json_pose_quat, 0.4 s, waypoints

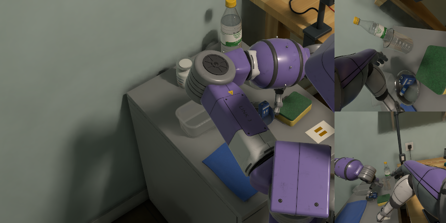R 508 -33 273, -17 74 -65, 86 43 27, 96, tips 15 -12 123, 21 106 124, 4 106 125, -13 107 122. L 577 276 89, -25 40 -88, -85 -53 0, 96, tips 15 24 116, 21 -118 117, 4 -118 118, -13 -119 114. Camera -449 241 1174, 64 19 -74, 18 -98 -10
{"right": {"position": [0.508, -0.033, 0.273], "rotation": [0.276, -0.430, -0.799, -0.318], "gripper": 0.096, "thumb": [0.015, -0.012, 0.123], "index": [0.021, 0.106, 0.124], "middle": [0.004, 0.106, 0.125], "ring": [-0.013, 0.107, 0.122]}, "left": {"position": [0.577, 0.276, 0.089], "rotation": [0.118, -0.849, 0.470, 0.213], "gripper": 0.096, "thumb": [0.015, 0.024, 0.116], "index": [0.021, -0.118, 0.117], "middle": [0.004, -0.118, 0.118], "ring": [-0.013, -0.119, 0.114]}}

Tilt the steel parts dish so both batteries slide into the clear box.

{"right": {"position": [0.508, -0.033, 0.272]}, "left": {"position": [0.562, 0.292, 0.023], "rotation": [0.118, -0.847, 0.473, 0.213], "thumb": [0.015, 0.025, 0.116], "index": [0.021, -0.117, 0.117]}}
